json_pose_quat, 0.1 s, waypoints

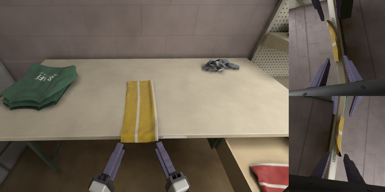R 454 -59 808, 94 33 9, -9 0 100, 44. L 451 98 808, 95 -29 8, 9 1 -100, 44. Base. Head 0 40. Camera 155 0 1336, 77 0 -64, 0 -100 0
{"right": {"position": [0.454, -0.059, 0.808], "rotation": [0.435, 0.383, 0.557, 0.595], "gripper": 0.044}, "left": {"position": [0.451, 0.098, 0.808], "rotation": [0.447, -0.396, 0.550, -0.584], "gripper": 0.044}, "base": [0.000, 0.000, 0.000], "head": [0.000, 0.696]}

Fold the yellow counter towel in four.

{"right": {"position": [0.456, -0.059, 0.808], "rotation": [0.429, 0.387, 0.561, 0.593]}, "left": {"position": [0.453, 0.098, 0.808], "rotation": [0.441, -0.398, 0.555, -0.583]}, "head": [0.000, 0.681]}
